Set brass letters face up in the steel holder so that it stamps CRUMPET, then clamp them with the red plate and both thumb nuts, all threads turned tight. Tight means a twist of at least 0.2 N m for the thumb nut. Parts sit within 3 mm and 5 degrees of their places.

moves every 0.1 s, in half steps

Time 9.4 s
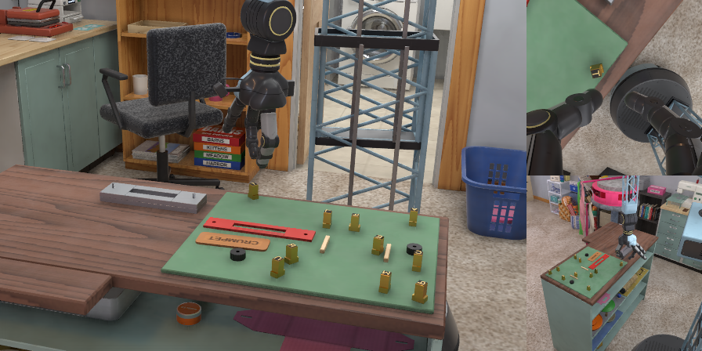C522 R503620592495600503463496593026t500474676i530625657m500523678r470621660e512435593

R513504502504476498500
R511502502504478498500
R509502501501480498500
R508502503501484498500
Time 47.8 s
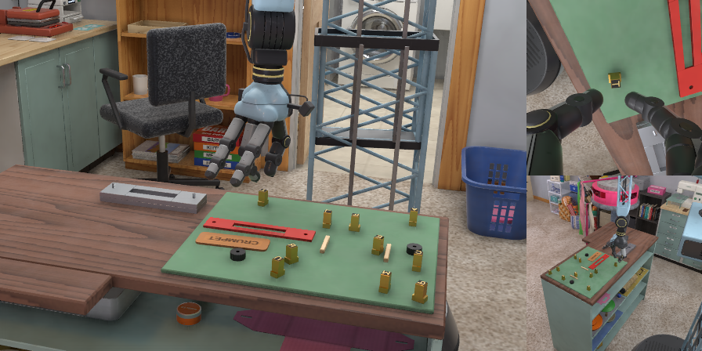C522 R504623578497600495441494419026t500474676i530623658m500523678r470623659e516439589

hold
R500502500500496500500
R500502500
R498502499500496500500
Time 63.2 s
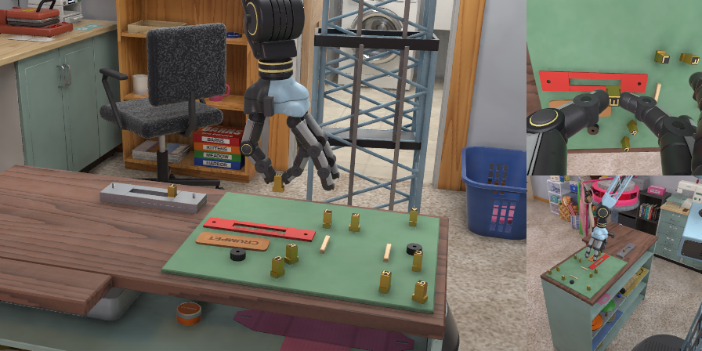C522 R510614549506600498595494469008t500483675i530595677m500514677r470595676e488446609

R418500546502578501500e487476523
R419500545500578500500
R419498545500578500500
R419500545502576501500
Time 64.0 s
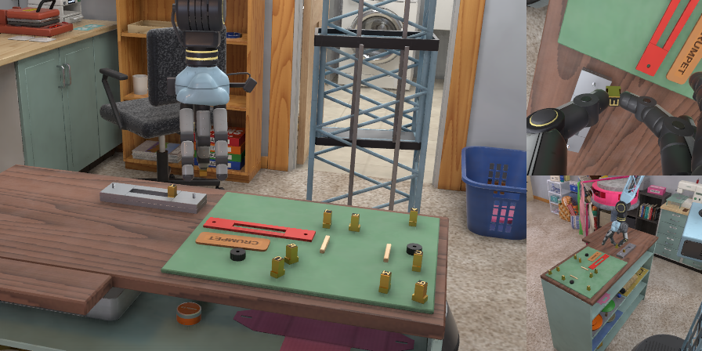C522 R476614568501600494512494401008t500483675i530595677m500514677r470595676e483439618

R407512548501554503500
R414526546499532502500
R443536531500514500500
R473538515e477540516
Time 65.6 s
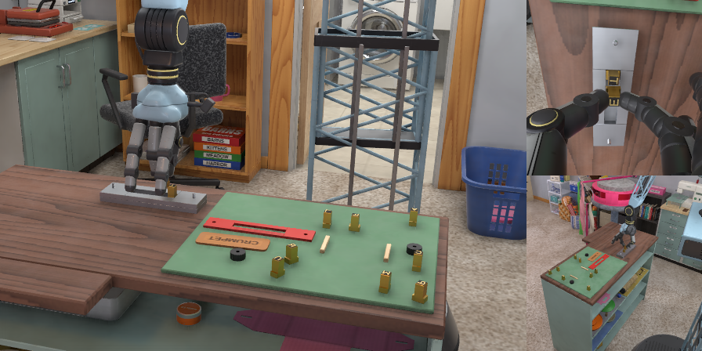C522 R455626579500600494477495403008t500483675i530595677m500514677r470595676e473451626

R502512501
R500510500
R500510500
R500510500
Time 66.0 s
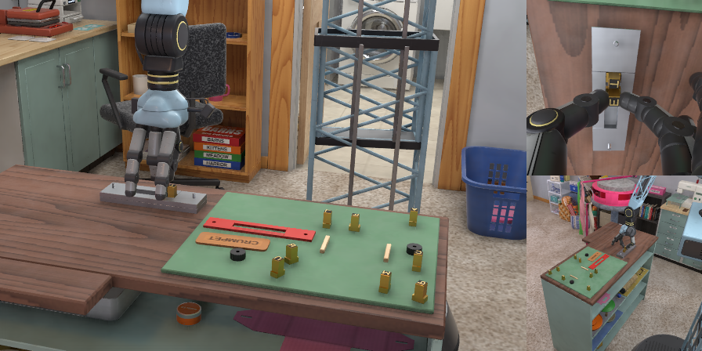C522 R455628579500600494476495403008t500483675i530595677m500514677r470595676e473453626

R500510500
R502510501
R504510501
R504508498
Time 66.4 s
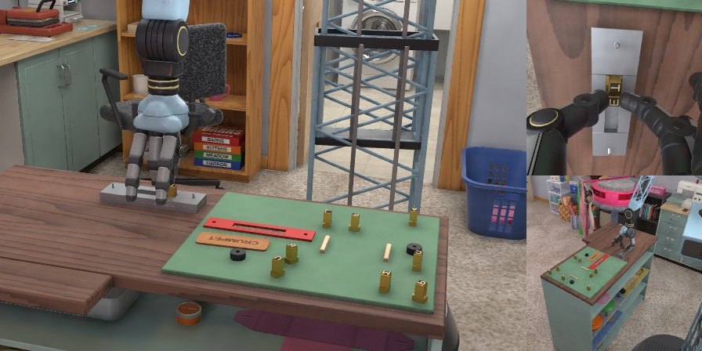C522 R456631579500600494476494403008t500483675i530595677m500514677r470595676e473455625

R503506499
hold
R500502500
hold
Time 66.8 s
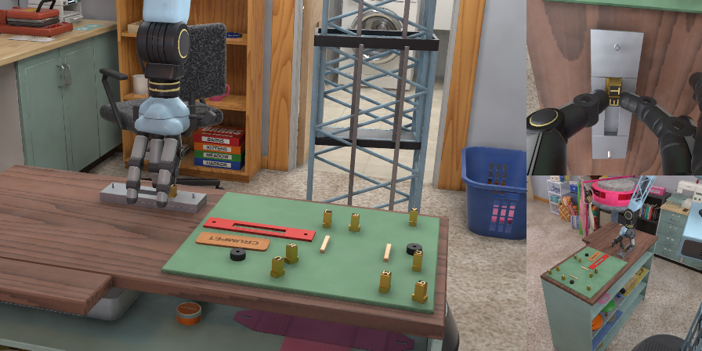C522 R456632579500600494476494403008t500483675i530595677m500514677r470595676e473456624

hold
hold
Rt500506498m500492497
R500498500t500501500m500499500
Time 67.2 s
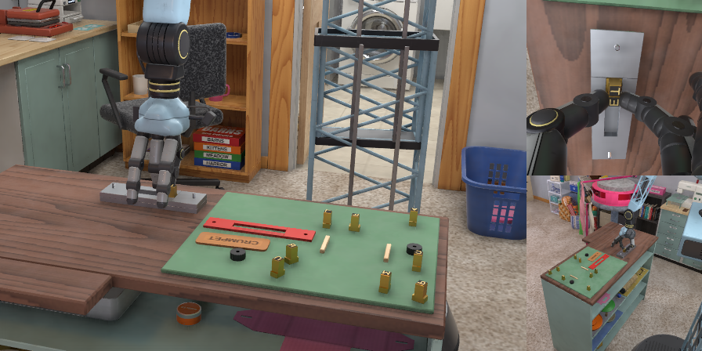C522 R456632579500600494476494403009t500483675i530595677m500515677r470595676e473456624

Rt500499500m500501500
R500498500
Rt500499499m500500499
Rt500499499m500500499
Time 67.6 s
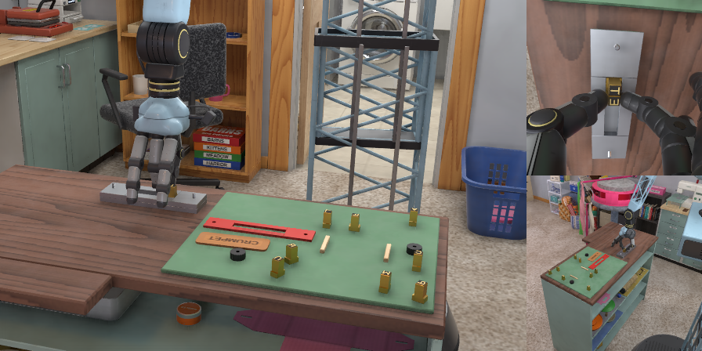C522 R456632579500600494476494403013t500481675i530595677m500517678r470595676e473456624

Rt500495500i500502499m500505500r500502499
R500494500t500493500i500516491m500507500r500515492
R500476500t500495501i500519489r500520489
R505456496i500519488r500519488
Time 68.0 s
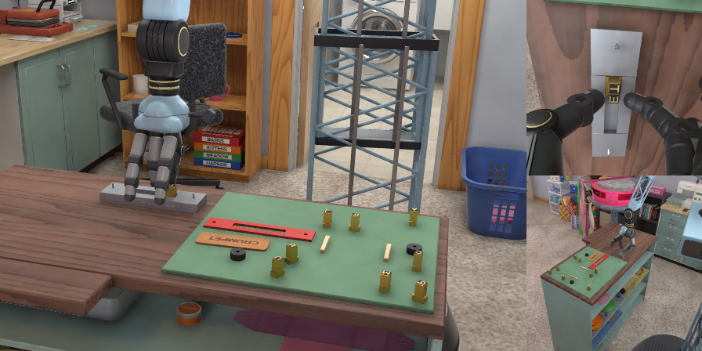C522 R456629579499600494477494403024t500475675i530607670m500522677r470608670e473454625

R526438479i500515489m500501501r500515489
R551434457500496500500i500511492r500510492
R575454435502486501500i500507494
R589478422503478499500r500503497
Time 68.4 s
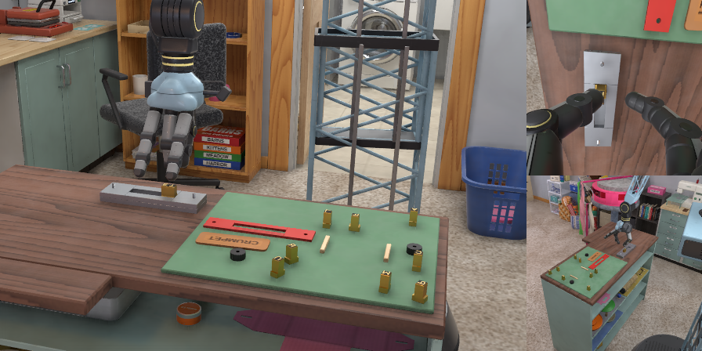C522 R466617570499600494481494402026t500475676i530623659m500524678r470623659e481442618

R595494417501470498500
R595498417500466500500i500501499
R595500417500464500500e547512448
R596500415500464500500e544516453
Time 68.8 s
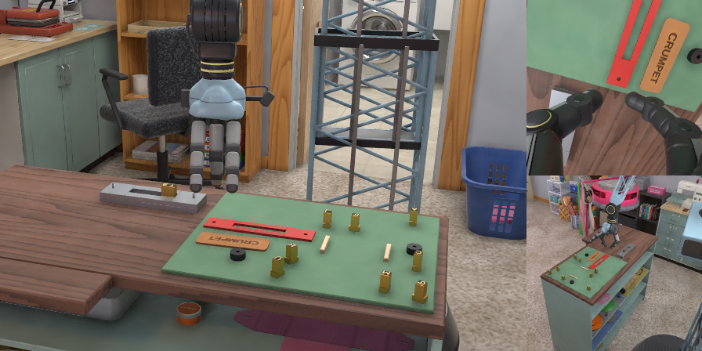C522 R486616552501600495506495400026t500475676i530624657m500524678r470624657e492443606

R596500418500464500500e545516455
R594498418499464502500e546516456
R595500417497464501500e545522458
R596500415498464499500
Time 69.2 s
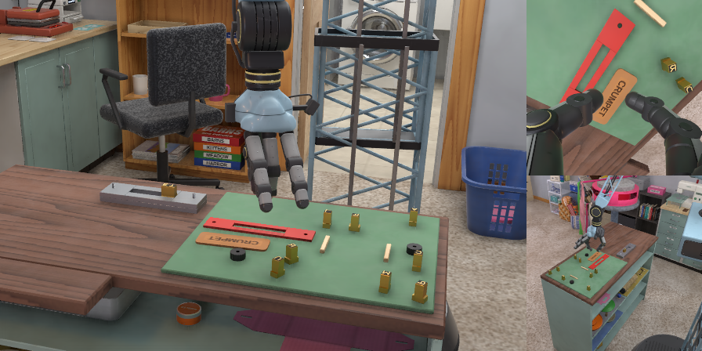C522 R507616534502600495533494406026t500475676i530624657m500524678r470624657e502448596

R594500418500464500500
R594500418500466500500
R596500418498466499500
R595500417497464501500
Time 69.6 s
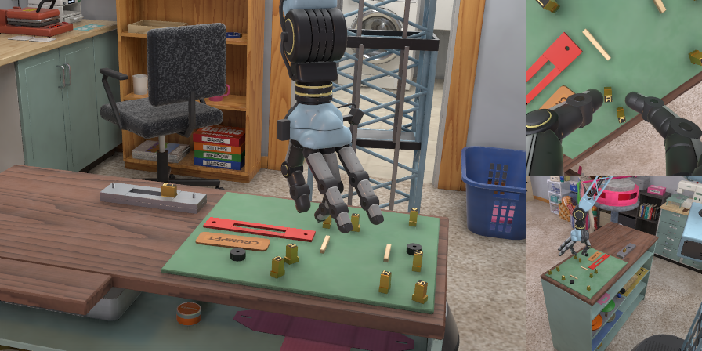C522 R528616515504600496557495418026t500475676i530624657m500524678r470624657e512455587

R595500417497464501500
R595500417500464500500e551554467
R595502417500468500500e557556469
R592506417497474501500e567560465
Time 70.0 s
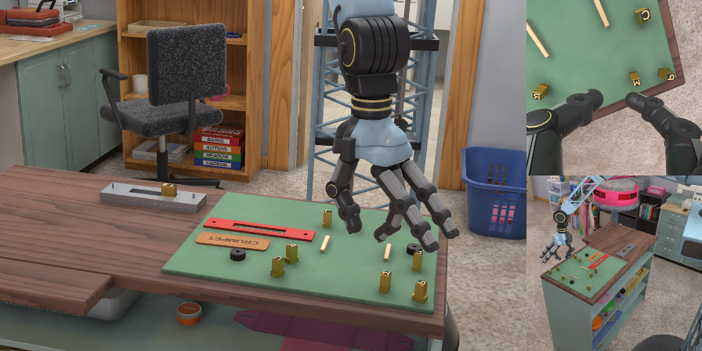C522 R549617497504600497577495436026t500475676i530624657m500524678r470624657e524467580

R587516424497482501500e570564468
R575530435497490501500
R546542461
R518542483
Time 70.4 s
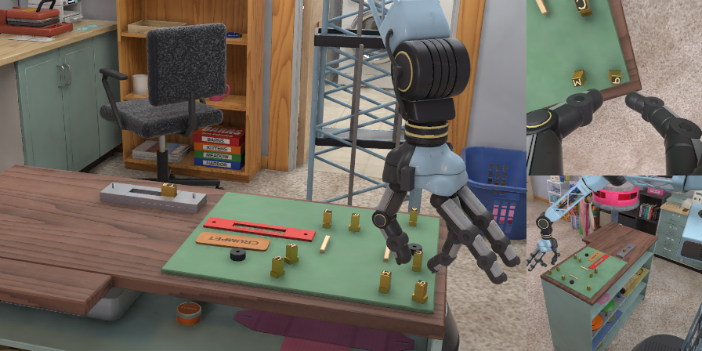C522 R564622484504600497582495443026t500475676i530624657m500524678r470624657e538482574

R502526497
R498508499
hold
hold
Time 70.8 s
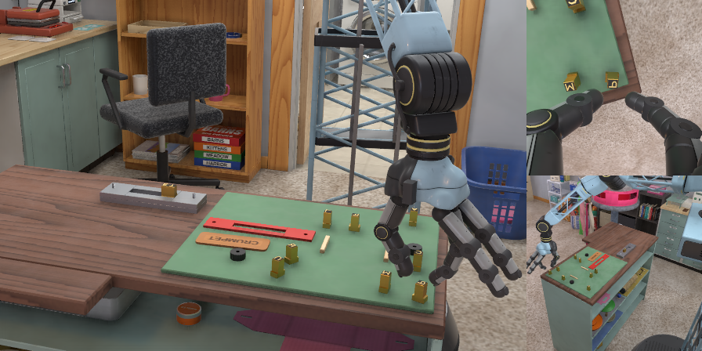C522 R565626483504600496582494443026t500475676i530624657m500524678r470624657e540485574

R506520509t500502500m500498500
R510538517501502498500t500505500m500494500
R508534513t500505500
R502516504t500505500m500494500
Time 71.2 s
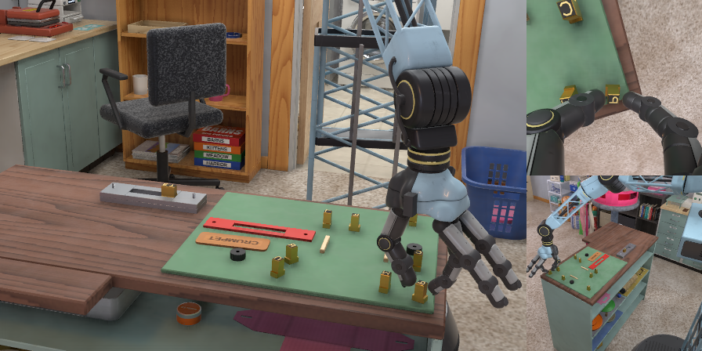C522 R566632485505600497581494442018t500478676i530624657m500519678r470624657e541489574

R500506500t500505500m500495500
Rt500501499m500498499
Rt500505498i500497502m500492497r500497502
Rt500509497i500493506m500485494r500493506
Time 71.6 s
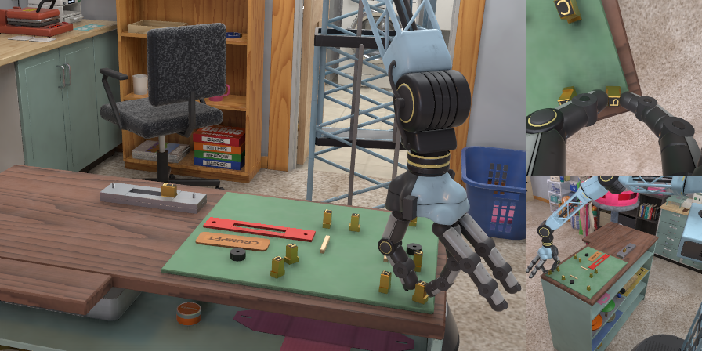C522 R566633485505600497581494442011t500481675i530623658m500515678r470623658e541489574

Rt500512495i500492506m500482492r500492506
Ri500492506r500492506
R500496500t500512496i500492506r500492506
R499478502i500492505m500483493r500492505
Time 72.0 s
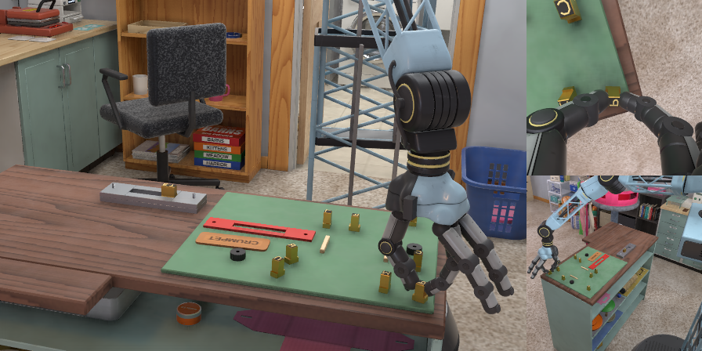C522 R566633485505600497581494442008t500482675i530615664m500514677r470615664e541489574

R496456502i500492505r500492505
R484432513i500492505r500492505
R467420528500504500500t500510496i500492504m500483493r500493504e449410511
R439434548500512500500i500492504m500484493r500493504e433410525
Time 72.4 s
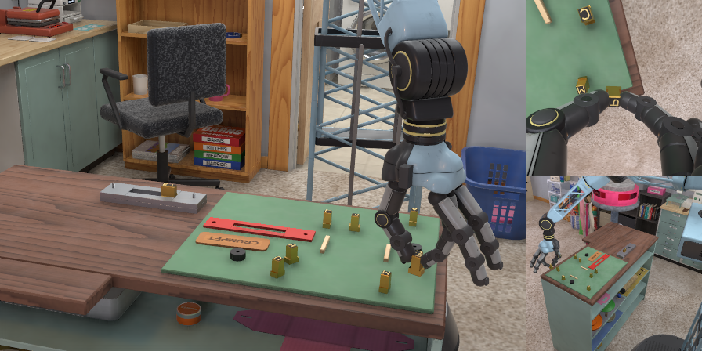C522 R563619488505600496581494442008t500483675i530604671m500514678r470604671e535474575

R419458566501518498500t500509496i500493504m500485494r500493504e428422531
R410482577503524499500r500494503e430438535
R407492577503530499500i500496503m500486494r500494503e439448534
R406498579501534498500i500496502e442452536
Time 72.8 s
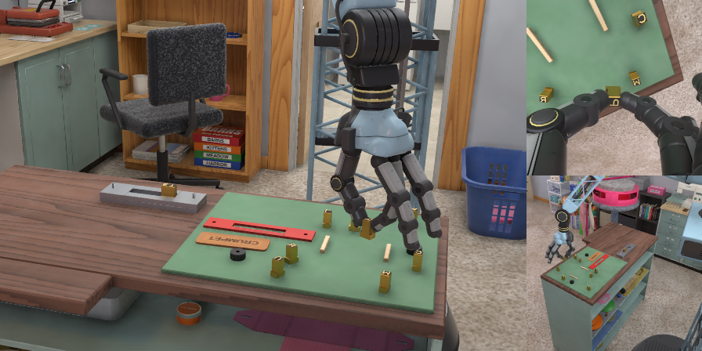C522 R544614504504600495569494428009t500483675i530597675m500514678r470597675e520459582

R406500579501534498500e449458533
R406500579503532499500e453462534
R407500577502532501500e452468535
R407500577502532501500e453470538
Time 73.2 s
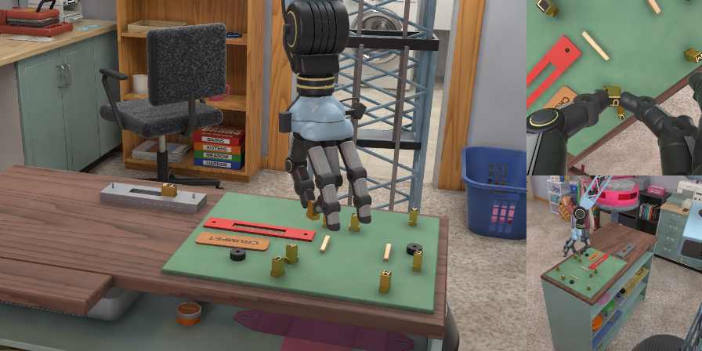C522 R524614520503600494549493413009t500483675i530594677m500514678r470595676e510450590

R407500577503532499500
R408498576501534498500
R408500576500534500500
R407500577502532501500
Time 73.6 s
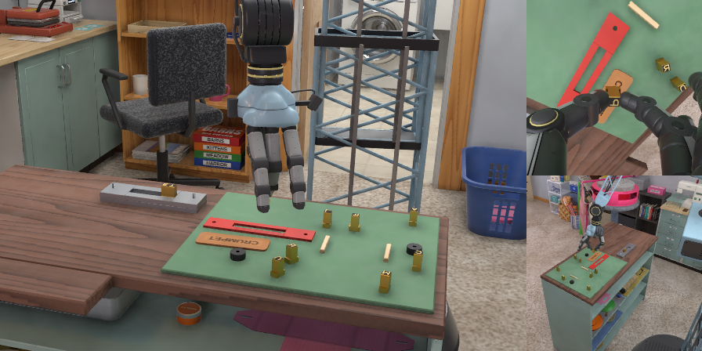C522 R503614537502600493525493404009t500483675i530594677m500514678r470594676e500444598

R407498577502532501500
R407500577502532501500
R407500577500532500500
R407500577500532500500
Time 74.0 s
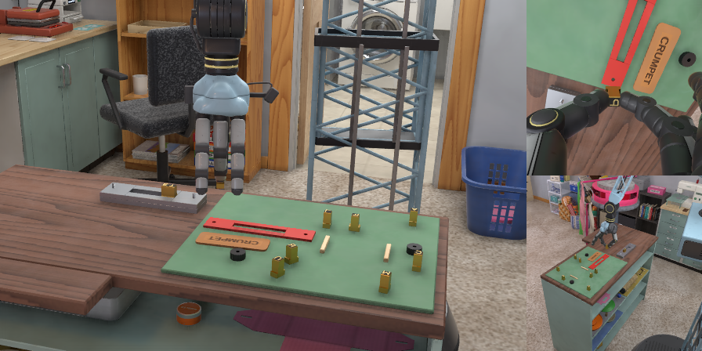C522 R483614554500600494501494400009t500483675i530594677m500514678r470594676e491441608

R407498577501532498500
R407500577503528499500e445500564
R408506576502524501500
R417516569500516500500
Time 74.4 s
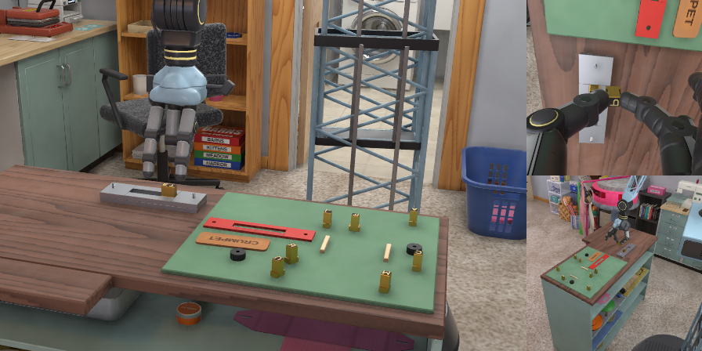C522 R462615571499600494479494402009t500483675i530594677m500514678r470594676e479441621

R428526560
R453536538499502502500
R482538517
R497524501
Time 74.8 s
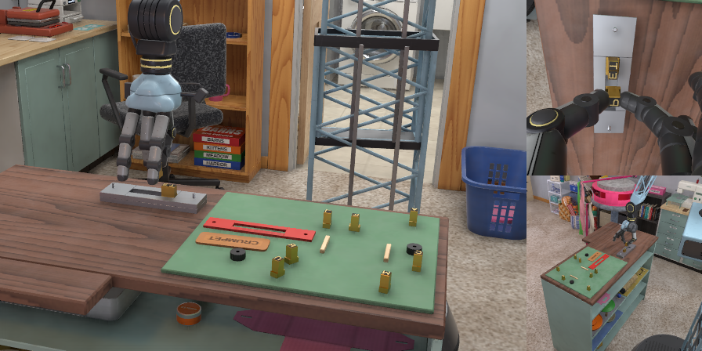C522 R452622580499600494476494403009t500483675i530594677m500514678r470594676e472448629

hold
hold
hold
hold
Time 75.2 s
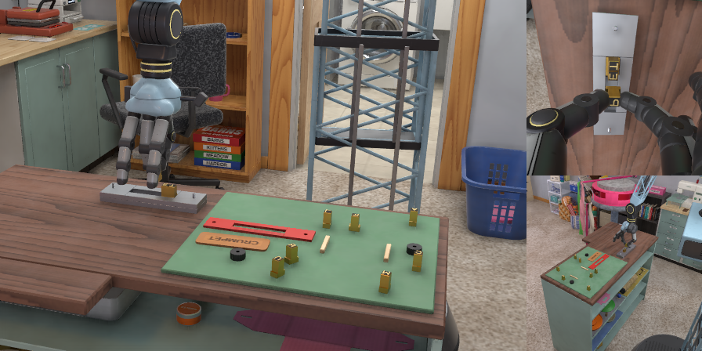C522 R451623580498600494476494403009t500483675i530594677m500514678r470594676e472449628

hold
hold
R503498499
hold
hold
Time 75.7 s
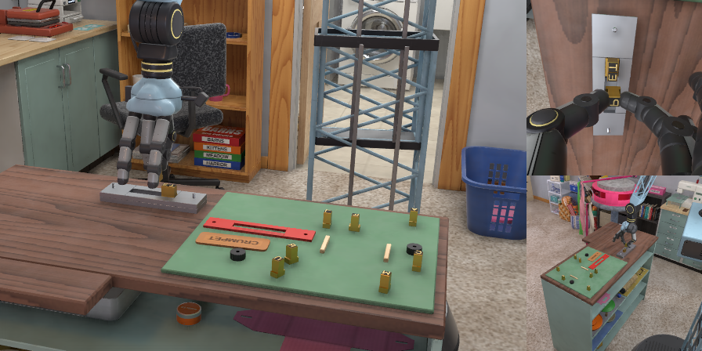C522 R452623580498600494476494403009t500483675i530594677m500514678r470594676e473448628

hold
R500502500
R502508501
R503510499498500499500
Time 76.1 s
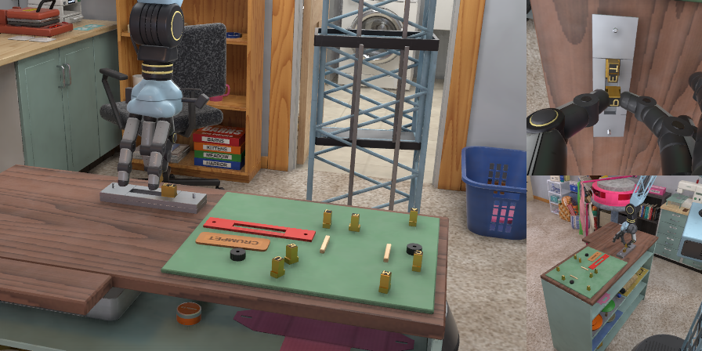C522 R452624580498600494476494403009t500483675i530594677m500514678r470594676e473449628

R501510498
R500510500498502499500
R502512501
R502512501
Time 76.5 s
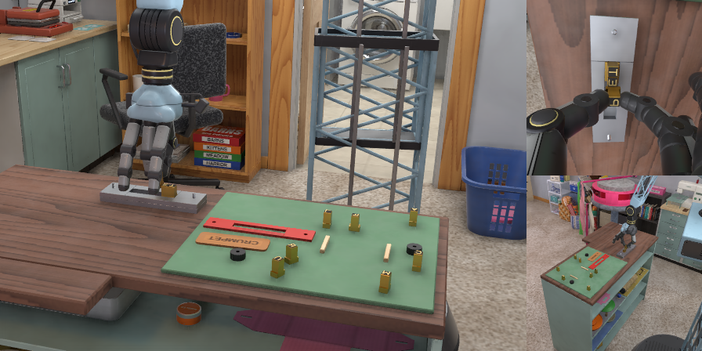C522 R452626580499600493476493403009t500483675i530594677m500514678r470594676e472451628

R500510500
R500510500
R500510500
R500510500
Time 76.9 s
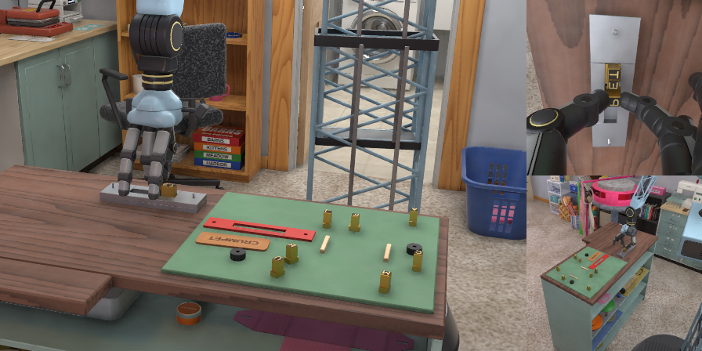C522 R452629580499600493476493403009t500483675i530594677m500514678r470594676e472454628

R500510500
R502510501
R503510499
R503510499
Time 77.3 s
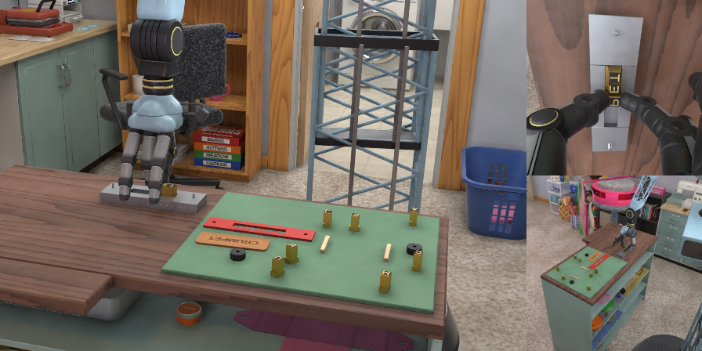C522 R452631580499600493476493403009t500483675i530594677m500514678r470594676e471456627

R503508499
R503504499
hold
R501500498
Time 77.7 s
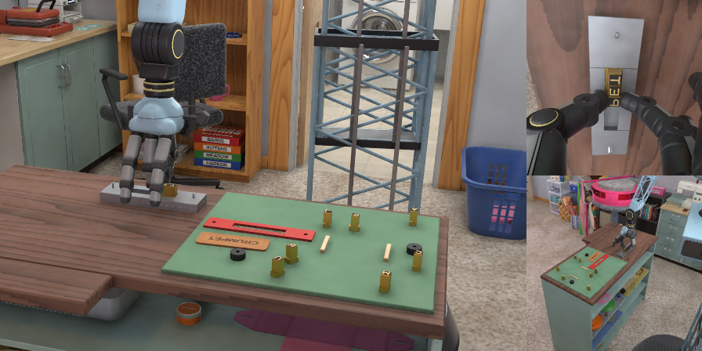C522 R453632580499600493476493403009t500483675i530594677m500514678r470594676e472457627

R500500500
hold
hold
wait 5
R499500502t500505498m500492497
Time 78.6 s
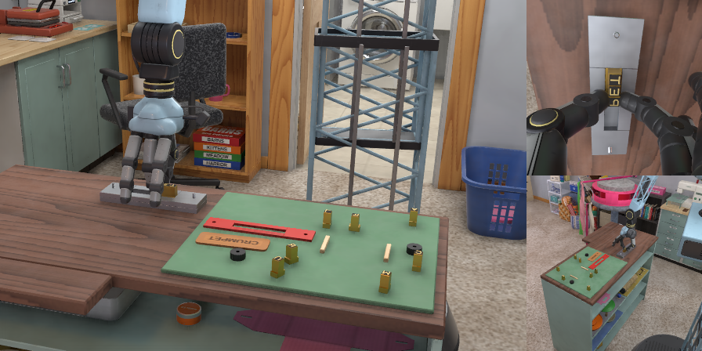C522 R453632580499600493476493403009t500483675i530594677m500514678r470594676e472457626

R499498502t500499500m500499500
Rm500501500
hold
Rt500499500m500501500
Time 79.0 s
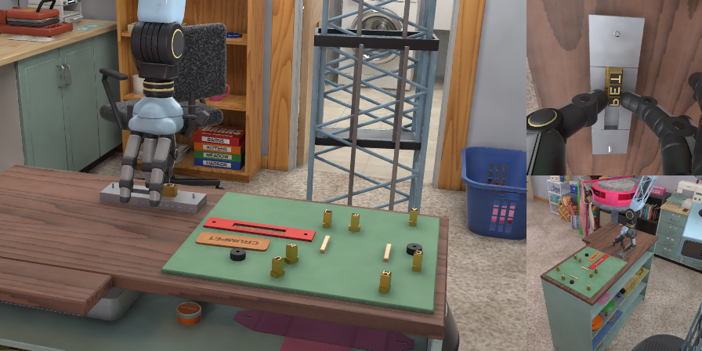C522 R453632580499600493476493403012t500481676i530594677m500516678r470594676e472457627

hold
Rt500495500i500502499m500505500r500502499
R500496500t500494500i500515492m500506500r500515492
R500476500i500517491r500517491
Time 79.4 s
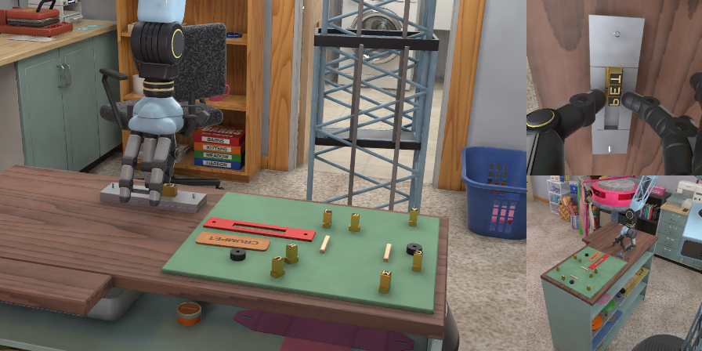C522 R452632580499600493476493403020t500477676i530598675m500520678r470599674e472457627

R505454496i500516490m500503500r500516490
R525438478i500515489r500515489
R551434457i500513491r500513491
R574452437501502498500
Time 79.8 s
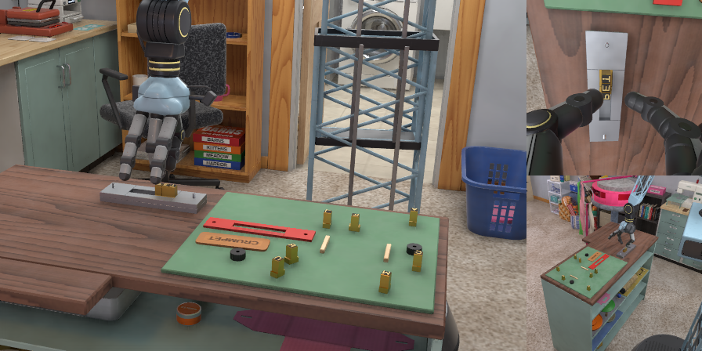C522 R458620575499600492475492403025t500475676i530619661m500523678r470620661e476445624

R589476422i500505496r500505496e556480434
R595492417503504499500i500502498e565492425
R595496417502504501500e573498421
R595500417500504500500e576502423
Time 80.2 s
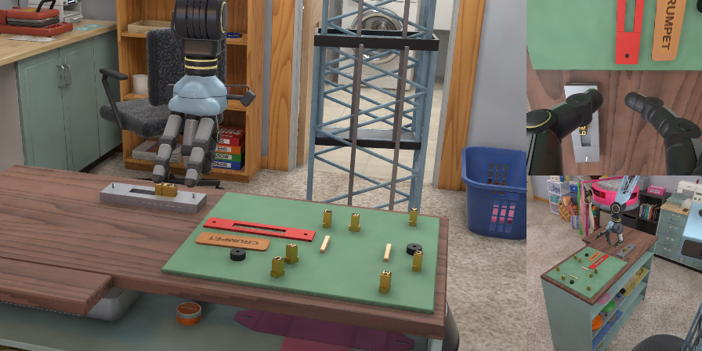C522 R478616558499600493473493404025t500475676i530624657m500523678r470624657e490442608

R595500417500506500500e576504430
R595500417500506500500
R596500418500504500500
R596498418500504500500
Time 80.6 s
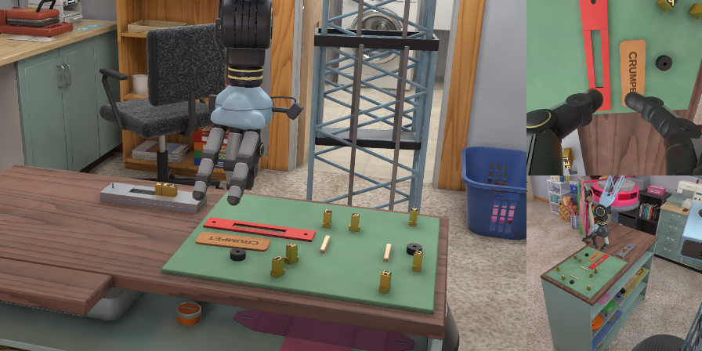C522 R498616539499600494469494405025t500475676i530624657m500523678r470624657e507443594

R596500418500504500500
R595500417500504500500
R595500417500504500500
R595498417499504502500
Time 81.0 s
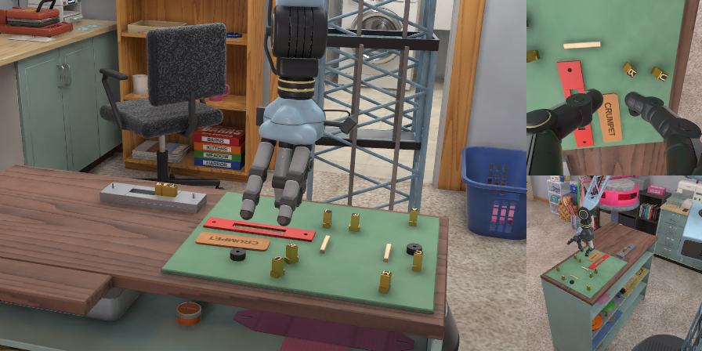C522 R519616521499600494465494406025t500475676i530624657m500523678r470624657e523447583

R596500418499506502500
R595500417
R592504417500504500500e565540471
R586518426e558554474
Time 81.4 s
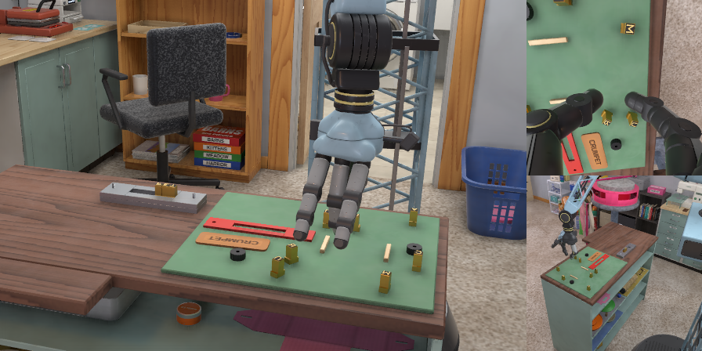C522 R540617503498600495462494408025t500474676i530624657m500523678r470624657e540454575

R575530435e556560478
R547540459e537558484
R519542482e519544493
R501528498e506522499
